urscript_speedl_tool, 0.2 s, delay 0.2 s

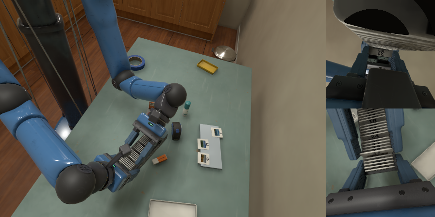R -50 604 230, 37 79 48, 79 0 -61, 62. L -34 560 250, -53 49 -69, 79 1 -61, 49. Base. Camera 773, 8 79 61, 99 -11 0

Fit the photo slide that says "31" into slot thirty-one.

speedl(in_tool([0.000, 0.000, 0.000, 0.00, 0.00, 0.00]), a=5) # right
rq_move(115) # right
speedl(in_tool([0.002, -0.001, 0.000, 0.00, 0.00, 0.00]), a=5) # left
rq_move(81) # left
set_base([0.000, 0.000, 0.00])
